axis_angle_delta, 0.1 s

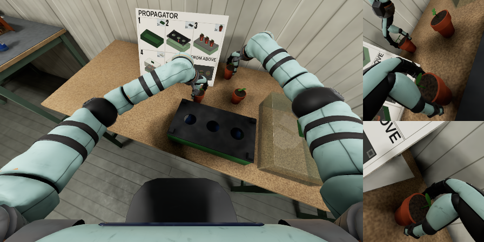R 735 -270 61, 0 0 -100, 99 16 0, 62, tips 13 3 104, 17 78 105, 3 77 105. L 563 -82 61, 0 0 -100, -66 75 0, 62, tips 13 -2 105, 18 -76 105, 3 -77 105. Base. Head 0 50. Camera 166 -1 495, 49 0 -87, 0 -100 0

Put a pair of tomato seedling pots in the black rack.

right position: 0.0 0.0 0.0; gripper: 3.8; thumb: 0.0 1.3 0.0; index: 0.0 -1.3 0.0; middle: 0.0 -1.2 0.0
left position: 0.0 0.0 0.0; gripper: 3.9; thumb: 0.0 -1.0 0.0; index: 0.0 1.1 0.0; middle: 0.0 1.2 0.0
base: 0.0 0.0 0.0
